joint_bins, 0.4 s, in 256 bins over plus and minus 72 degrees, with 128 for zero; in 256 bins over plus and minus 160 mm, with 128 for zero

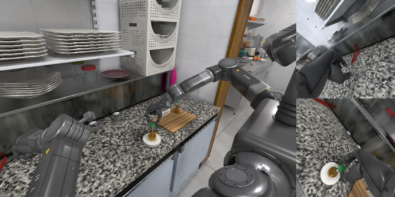R joints 110 33 -119 106 -114 45 -120, 512 -78 978, 1 0 -100, 90 43 1, 23, tips 15 28 125, 23 66 126, 6 66 126, -10 40 67, -21 39 60. L joints 64 80 -49 116 42 -74 60, 499 452 1096, 31 15 -94, -85 -39 -34, 9, tips 15 -29 124, 15 -64 125, 6 -44 74, -10 -40 66, -21 -39 60. Torso joints 315. Base. Camera 26 468 1471, 63 -64 -43, -70 -71 4

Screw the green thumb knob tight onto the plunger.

128 128 128 128 127 128 128 38 128 132 127 128 125 127 128 126 127 128 128 128 128 128 128 128 128 128 128 128 128 128 26 128 128 128 128 128 128 128 128 128 128 128 128 128 128 128 128 128 128 128
